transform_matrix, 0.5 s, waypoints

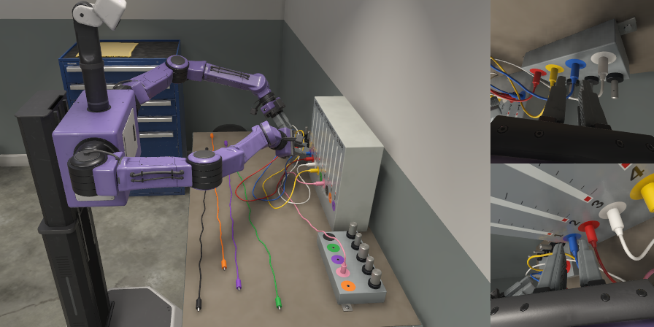R 703 132 970, 72 46 -51, -3 -72 -69, 20. L 688 370 947, 53 -44 -73, 65 76 1, 20. Base. Camera 382 -1207 1684, 8 87 -50, 100 -8 2
right matrix: 0.692 -0.034 0.721 0.703 -0.518 -0.718 0.464 0.132 0.502 -0.695 -0.514 0.970; gripper: 0.020
left matrix: -0.547 0.652 0.526 0.688 0.482 0.758 -0.438 0.370 -0.684 0.014 -0.729 0.947; gripper: 0.020
base: 0.000 0.000 0.000

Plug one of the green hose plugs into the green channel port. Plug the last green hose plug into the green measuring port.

right matrix: 0.503 -0.489 0.713 0.623 -0.707 -0.708 0.014 -0.054 0.498 -0.511 -0.701 1.016
left matrix: -0.530 0.801 0.278 0.600 0.803 0.580 -0.140 0.351 -0.273 0.149 -0.950 1.033
